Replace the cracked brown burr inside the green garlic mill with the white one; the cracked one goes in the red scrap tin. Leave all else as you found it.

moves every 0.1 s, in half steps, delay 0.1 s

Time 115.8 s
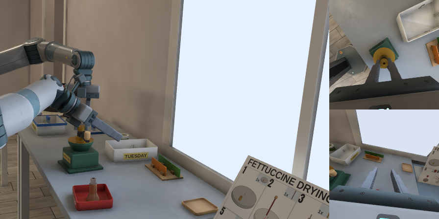C511 R464582534568557546556500417050e409550419 L423594593500600500600500504029e358524650

L496500502500640500500
L494500502500640500500
L494500502500640500500
L494500502500640500500e508526502
L494500502500640500500
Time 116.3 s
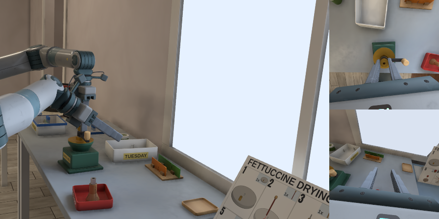C511 R464582534568557546556500417050e409551419 L423594593500600500554500416029e360531651

L494500502500640500500
L494500502500640500500
L494500504500640500500
L494500504500640500500
L494500504500640500500e506524502
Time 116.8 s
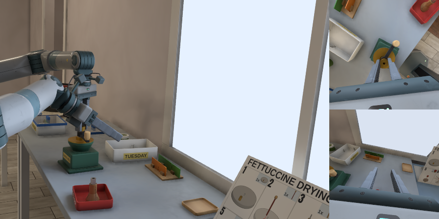C511 R464582534568557546556500417050e409551419 L423594593500600500454500411029e361536652

L494500504500640500500
L494500504500640500500
L494500504500640500500
L496500504500640500500
L496500504500640500500e506518498
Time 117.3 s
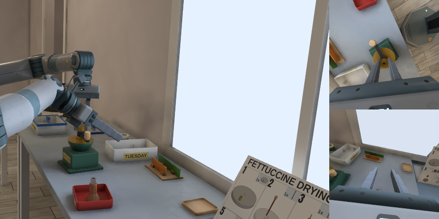C511 R464582534568557546556500417050e409550419 L423594593500600500400500495029e362540652

L496500504500640500500
L496500504500640500500
L496500504500640500500
L496500504500640500500
L496500504500640500500
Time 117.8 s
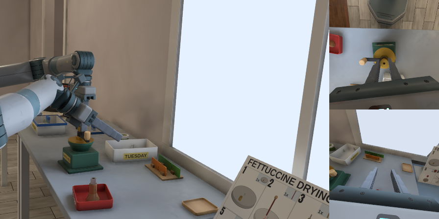C511 R464582534568557546556500417050e409550419 L423594593500600500446500584029e363544652

L496500504500640500500
L496500504500640500500e504514498
L496500504500634500500
L496500502500594500500
L496498502500550500500
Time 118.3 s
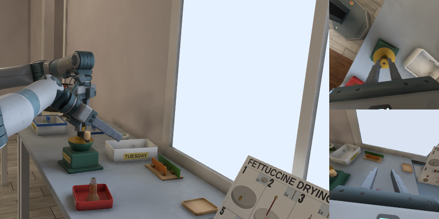C511 R464582534568557546556500417050e409550419 L423594593500600500544500590029e364547652

hold
hold
hold
L496500502500498500511e498492500
L496500502500488500500e496480500
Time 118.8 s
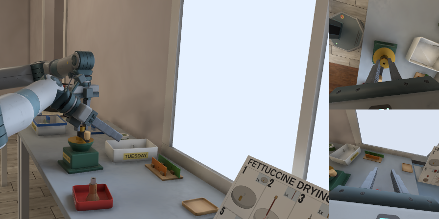C511 R464582534568557546556500417050e409550419 L423594593500600500563500578029e364547652

L498498502500450500500e492470502
L498496502500408500500
L498498502500376500500
L498498502500366500500
L498498502500362500500e496480498
